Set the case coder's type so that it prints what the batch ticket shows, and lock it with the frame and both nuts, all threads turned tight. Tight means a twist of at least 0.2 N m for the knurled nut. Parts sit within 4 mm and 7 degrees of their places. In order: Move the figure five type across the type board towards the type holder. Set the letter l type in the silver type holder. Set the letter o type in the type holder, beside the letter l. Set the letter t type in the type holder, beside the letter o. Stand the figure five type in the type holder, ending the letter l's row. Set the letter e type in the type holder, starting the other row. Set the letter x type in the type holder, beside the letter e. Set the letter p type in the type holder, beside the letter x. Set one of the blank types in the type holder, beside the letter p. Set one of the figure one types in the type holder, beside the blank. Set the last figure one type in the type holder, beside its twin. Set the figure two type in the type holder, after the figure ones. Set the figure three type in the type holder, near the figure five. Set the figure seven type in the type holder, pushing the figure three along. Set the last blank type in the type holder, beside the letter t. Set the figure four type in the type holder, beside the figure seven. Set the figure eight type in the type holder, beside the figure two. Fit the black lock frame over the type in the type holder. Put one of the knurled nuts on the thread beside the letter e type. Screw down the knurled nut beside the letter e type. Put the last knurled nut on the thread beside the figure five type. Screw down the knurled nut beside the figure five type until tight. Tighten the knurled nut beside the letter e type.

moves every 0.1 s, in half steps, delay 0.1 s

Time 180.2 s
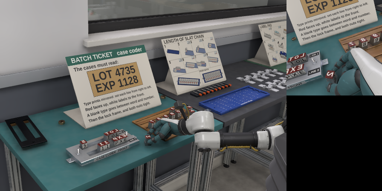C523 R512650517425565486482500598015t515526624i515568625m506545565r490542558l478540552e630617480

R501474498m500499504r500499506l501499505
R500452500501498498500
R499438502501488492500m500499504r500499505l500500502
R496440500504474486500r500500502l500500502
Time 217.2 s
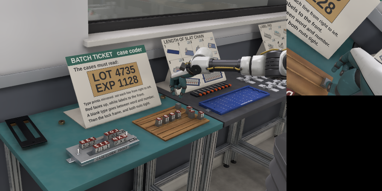C523 R545636596499600499432500573014t515527624i515567626m507543574r490540566l479540559e621575523

R504510500
hold
hold
hold
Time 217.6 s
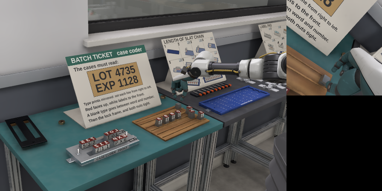C523 R546639596500600500432500573014t515527624i515567626m507543574r490540566l479540559e620577522

hold
R502496494
hold
hold
hold
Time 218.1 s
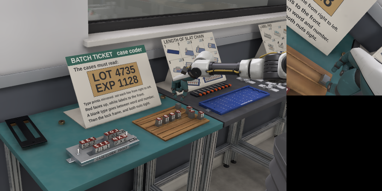C523 R546639596500600500432500573014t515527624i515567626m507543574r490540566l479540559e620577522

R502512496
R502526496500502500500
R502534496
R502524496
R502518496
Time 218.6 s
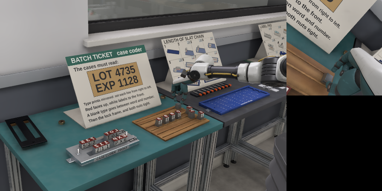C523 R546644597500600500432500574014t515527624i515567626m507543574r490540566l479540559e617581520

R502512496
R502506496
hold
R502498496
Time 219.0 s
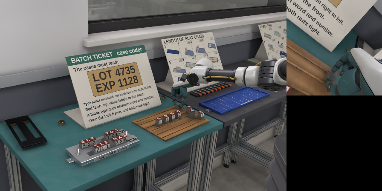C523 R546647597500600500432500574014t515527624i515567626m507543574r490540566l479540559e616583519

hold
hold
hold
Rt500504500i500494500
hold
